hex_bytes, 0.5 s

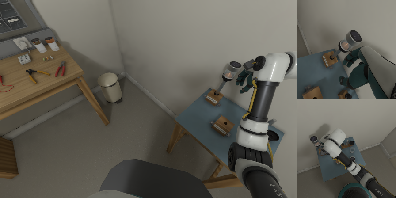R 421 413 387, 0 100 0, 23 0 97, 34, tips 15 22 124, 24 71 125, 6 71 125, -10 40 67, -21 39 60. Base. Camera 1411, -1 79 61, 100 2 0

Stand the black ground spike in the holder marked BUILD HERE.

33E734B6F800800800A8D7FA7DB80D80081780580081A80D8017FE80C8077F3803800800800
